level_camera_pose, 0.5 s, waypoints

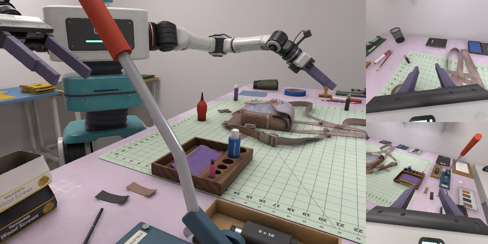R -226 62 527, 78 57 -26, -32 0 -95, 80. L 556 159 1004, 79 61 -10, -12 0 -99, 56. Base. Camera 291, 0 30 96, 100 0 0
R444516382578557474468500405080 L639540501579561490488500401056 B500500500

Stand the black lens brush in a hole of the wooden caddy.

L665551523577562518523500403056
